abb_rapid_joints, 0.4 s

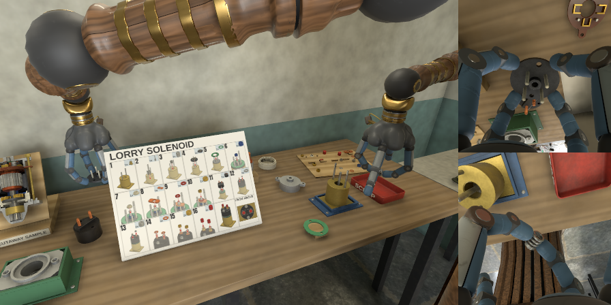R joints 47 72 -123 143 -127 86 72, 337 -113 138, 0 0 -100, -85 -52 0, 14, tips 0 -16 163, 132 0 168, -1 17 163, -132 0 169. L joints 70 80 -103 61 -93 74 -67, 660 733 142, 0 0 -100, 51 -86 0, 65, tips 0 42 178, 41 0 178, 0 -42 179, -43 0 179. Torso joints 456. Base. Camera -191 553 569, 86 -28 -43, -32 -95 -3
T_ROB_R: MoveAbsJ [46.6,72.1,-123.2,143.1,-127.4,86.3,71.6], vmax, fine, tool0;
T_ROB_R: g_MoveTo 14.1;
T_ROB_R: Set_thumb [0.0,-16.4,162.6];
T_ROB_R: Set_index [131.8,0.1,168.1];
T_ROB_R: Set_middle [-0.5,17.3,163.3];
T_ROB_R: Set_ring [-132.1,0.3,168.9];
T_ROB_L: MoveAbsJ [70.0,79.7,-102.5,60.9,-93.0,73.9,-66.7], vmax, fine, tool0;
T_ROB_L: g_MoveTo 64.7;
T_ROB_L: Set_thumb [0.0,41.8,178.4];
T_ROB_L: Set_index [41.3,-0.2,178.5];
T_ROB_L: Set_middle [-0.3,-42.5,178.6];
T_ROB_L: Set_ring [-43.1,0.1,178.5];
Set_torso [455.7];
Set_base [0.0,0.0,0.0];

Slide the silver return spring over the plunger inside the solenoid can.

T_ROB_R: MoveAbsJ [37.4,78.1,-119.1,141.9,-120.3,82.6,50.2], vmax, fine, tool0;
T_ROB_R: g_MoveTo 0.0;
T_ROB_R: Set_thumb [0.0,-14.7,161.5];
T_ROB_R: Set_index [131.7,0.1,168.1];
T_ROB_R: Set_middle [-0.2,14.0,161.0];
T_ROB_R: Set_ring [-138.3,0.3,163.7];
T_ROB_L: MoveAbsJ [70.1,79.7,-102.5,61.0,-93.0,73.9,-66.7], vmax, fine, tool0;
T_ROB_L: g_MoveTo 50.0;
T_ROB_L: Set_thumb [-1.0,25.8,172.4];
T_ROB_L: Set_index [21.3,1.0,171.1];
T_ROB_L: Set_middle [-0.3,-20.4,169.6];
T_ROB_L: Set_ring [-19.7,-0.1,169.1];
Set_base [0.0,-0.2,0.0];
